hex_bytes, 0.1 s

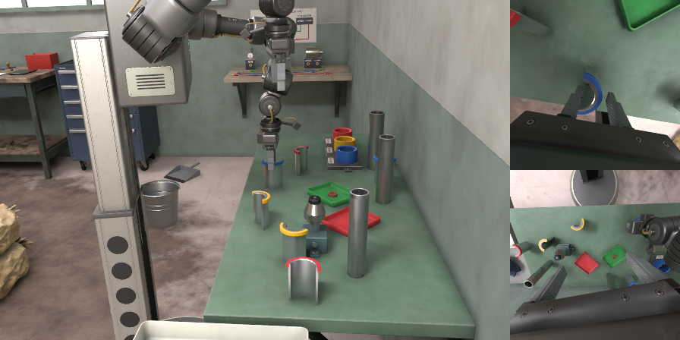R 55 242 1293, 0 100 0, -9 0 100, 110. L 37 557 1487, 0 100 0, -13 0 -99, 42. Base. Camera 646, -1 36 93, 100 4 0

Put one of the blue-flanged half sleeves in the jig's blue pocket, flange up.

8008008008008008000008008008008008008009D5800800800
